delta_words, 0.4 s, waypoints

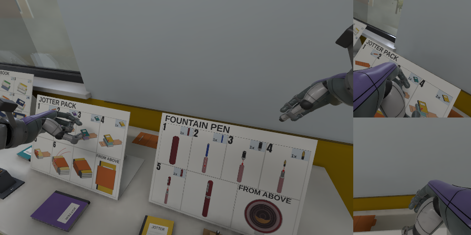R 272 204 340, -50 83 24, 59 12 80, 38, tips 15 20 124, 21 72 125, 4 74 125, -12 73 122. L -275 282 373, 68 64 36, 47 0 -88, 33, tips 15 -13 112, 15 -79 110, 6 -44 74, -10 -40 66. Base. Head 19 33. Camera 528, 0 54 84, 100 0 0

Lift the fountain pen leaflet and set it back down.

R left 39 down 8 away 19 tipnear 11 ccw 12 tipright 6 close 2t500501500i500500500m500499500 L left 16 down 14 near 4 cw 1 open 1t500500498i500499500m500500500r500500500 B500500500
